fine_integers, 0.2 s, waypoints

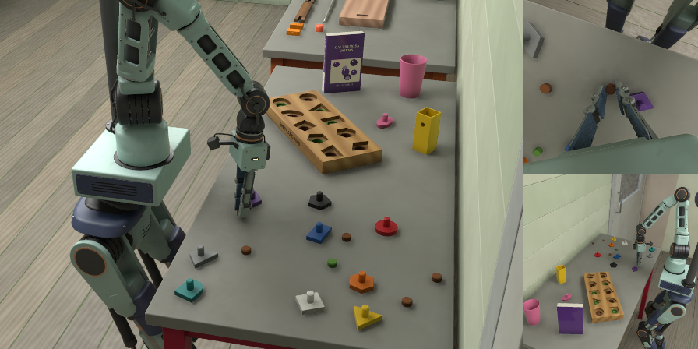R 300 -65 939, -8 -6 -99, -54 84 -1, 21. Base. Camera 677 -1547 1949, -19 84 -52, 98 22 1
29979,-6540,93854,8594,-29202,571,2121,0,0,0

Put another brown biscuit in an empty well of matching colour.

30420,-5659,96854,8722,-29166,577,1939,-15,2,0
